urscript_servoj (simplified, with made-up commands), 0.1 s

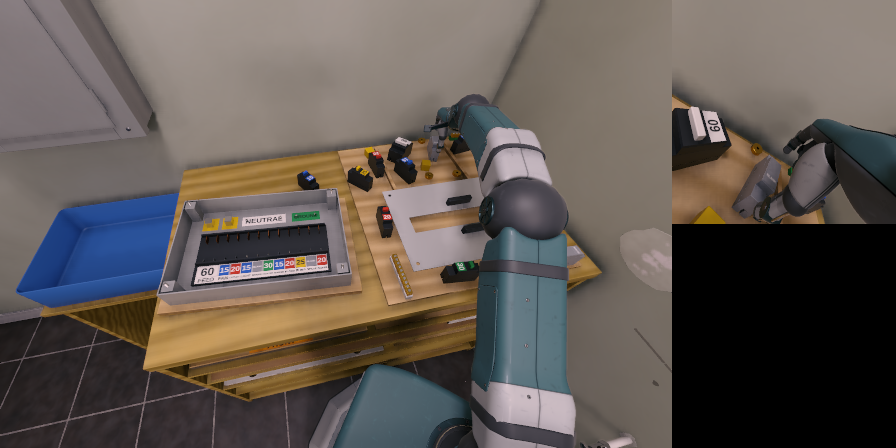R joints -19 53 51 26 -4, 814 280 83, 23 4 -97, 90 38 22, 52, tips 15 1 125, 15 92 126, 6 43 74. Torso joints 473. Base. Head 29 53. Camera 5 209 597, 53 29 -79, 48 -88 0
servoj([-0.3394, 0.9293, 0.8824, 0.4569, -0.0709])
rq_move(118)
set_thumb([0.015, 0.001, 0.125])
set_index([0.015, 0.092, 0.126])
set_middle([0.006, 0.043, 0.074])
set_torso([0.473])
set_base([0.000, 0.000, 0.0000])
set_head([0.5016, 0.9165])

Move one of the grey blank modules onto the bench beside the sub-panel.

servoj([-0.3397, 0.9416, 0.9120, 0.4151, -0.0711])
set_base([0.000, 0.000, -0.0005])
